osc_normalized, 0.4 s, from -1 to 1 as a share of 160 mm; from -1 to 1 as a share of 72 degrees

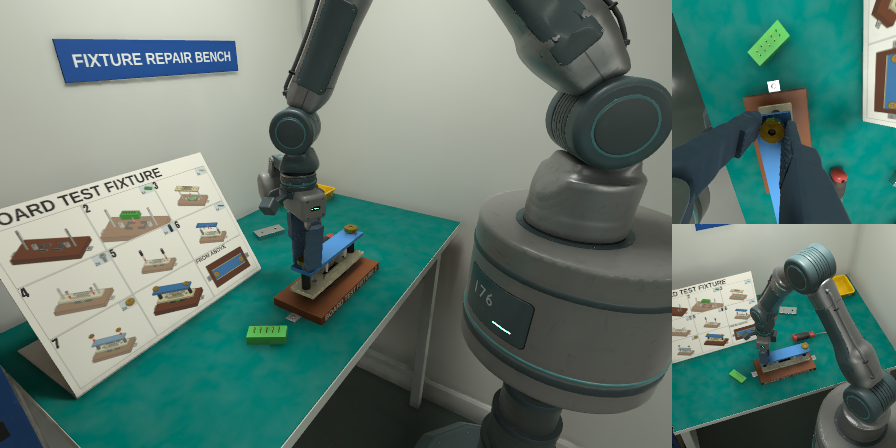R 449 -213 109, 0 0 -100, 23 -97 0, 29. Base. Camera 589 408 483, -29 -86 -43, -95 32 0

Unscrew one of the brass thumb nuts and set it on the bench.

[0.045, 0.060, 0.000, -0.001, 0.002, 0.678, 0.43, 0.000, 0.000, 0.000]
